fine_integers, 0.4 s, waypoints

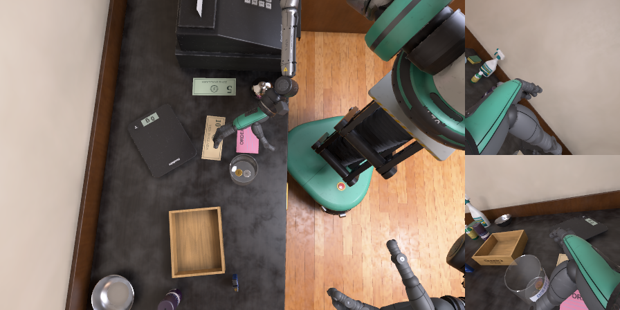R 453 -261 142, 56 54 -63, 70 -72 0, 96, tips 15 -37 106, 21 130 107, 4 130 108, -13 131 104, -31 125 83. L 499 59 517, -5 -100 -5, -100 4 1, 96, tips 15 12 123, 21 -106 124, 4 -106 125, -13 -107 122, -28 -104 102. Camera 586 -147 1005, -11 -14 -98, -74 67 -1
45295,-26120,14164,-23839,-9725,-11433,9600,1497,-3652,10607,2099,12967,10684,379,13045,10839,-1271,13068,10431,-3079,12518,8318,49853,5937,51661,12146,-12579,11464,9600,1505,1196,12310,2111,-10563,12425,398,-10616,12531,-1256,-10692,12153,-2812,-10437,10222

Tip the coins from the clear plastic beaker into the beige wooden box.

44891,-26129,13419,-23838,-9735,-11423,9600,1525,-3600,10668,2101,12891,10771,387,13018,10853,-1261,13052,10482,-3075,12529,8313,49799,5883,51678,12147,-12595,11493,9600,1503,1195,12310,2112,-10563,12425,398,-10616,12531,-1257,-10692,12153,-2813,-10436,10223
